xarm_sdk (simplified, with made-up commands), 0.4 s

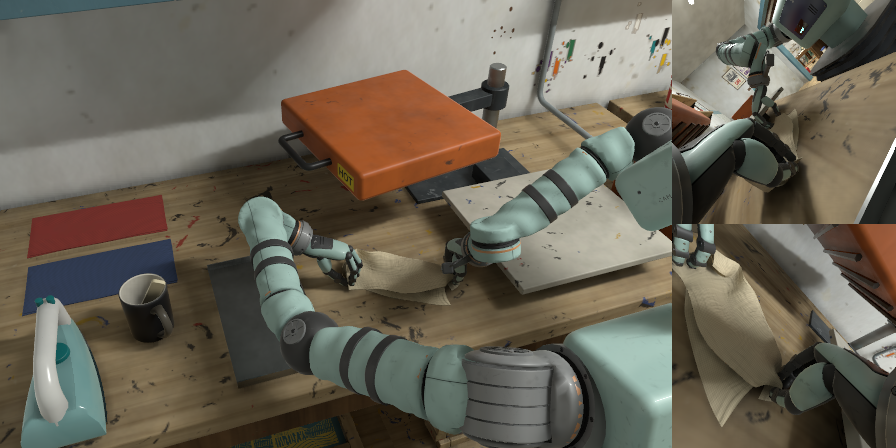R 503 68 13, 2 0 -100, 99 -11 2, 8, tips 13 32 103, 17 51 104, 3 54 104. L 555 266 19, -11 -32 -94, 29 89 -34, 0, tips 13 -34 103, 17 -45 104, 3 -46 105. Camera -271 556 832, 75 -24 -61, -32 -95 -1
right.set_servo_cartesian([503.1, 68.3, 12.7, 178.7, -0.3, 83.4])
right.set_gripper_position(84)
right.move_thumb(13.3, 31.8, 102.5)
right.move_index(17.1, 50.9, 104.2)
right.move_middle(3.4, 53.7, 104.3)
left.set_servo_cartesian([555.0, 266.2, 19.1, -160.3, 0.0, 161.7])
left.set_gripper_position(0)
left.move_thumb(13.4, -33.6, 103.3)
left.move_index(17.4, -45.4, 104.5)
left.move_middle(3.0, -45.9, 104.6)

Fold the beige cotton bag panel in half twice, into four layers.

right.set_servo_cartesian([502.6, 67.9, 10.1, 179.0, -0.2, 83.4])
right.set_gripper_position(0)
right.move_thumb(13.3, 36.7, 101.6)
right.move_index(17.2, 46.9, 103.2)
right.move_middle(3.4, 50.4, 104.4)
left.set_servo_cartesian([555.3, 266.3, 19.0, -160.3, 0.0, 161.7])
left.move_thumb(13.6, -36.2, 102.5)
left.move_index(17.8, -42.7, 103.7)
left.move_middle(3.6, -45.0, 104.6)
